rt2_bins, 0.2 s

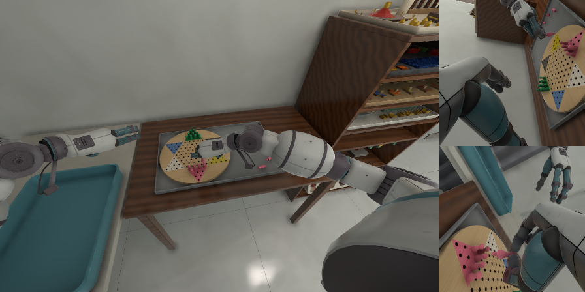R 640 -174 133, 58 15 -80, 16 94 30, 0, tips 25 45 133, 28 72 135, 8 56 78. L 731 113 266, 72 -23 -66, 12 97 -22, 119, tips 21 14 152, 30 -130 154, 6 -130 154. Base. Camera 187 -35 685, 62 -30 -72, -44 -90 0

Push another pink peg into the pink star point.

0 131 145 127 96 86 168 254 128 128 128 128 128 128 128 128 128 128 128 128 128 128 128 0 128 128 128 128 128 128 128 128 128 128 128 128
